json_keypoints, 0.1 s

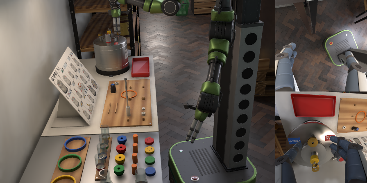R 467 -452 263, 3 16 -99, 13 98 16, 76, tips 0 -61 146, 12 32 147, -12 32 147. L 240 339 12, 21 -27 -94, -52 -84 12, 126, tips 0 75 145, 12 -74 147, -12 -74 147. Base. Camera 670 1498 868, -14 -87 -47, -98 19 -6
{"right": {"points": [464.1, -471.8, 381.3, 461.1, -499.0, 255.1, 473.4, -405.5, 270.8], "thumb": [0.0, -61.1, 145.5], "index": [11.5, 31.5, 146.7], "middle": [-11.5, 31.5, 146.9]}, "left": {"points": [214.7, 371.3, 124.7, 201.8, 277.6, 20.8, 278.4, 400.7, 3.0], "thumb": [0.0, 75.2, 145.4], "index": [11.5, -74.1, 146.5], "middle": [-11.5, -74.1, 146.5]}, "base": [0.0, 0.0, 0.000]}

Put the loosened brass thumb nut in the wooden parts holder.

{"right": {"points": [463.5, -474.4, 380.0, 461.7, -499.2, 255.0, 470.5, -415.1, 267.5], "thumb": [0.0, -53.4, 145.5], "index": [11.5, 26.5, 146.7], "middle": [-11.5, 26.5, 146.9]}, "left": {"points": [214.7, 371.6, 124.6, 201.6, 277.8, 20.9, 278.3, 400.9, 2.8]}}
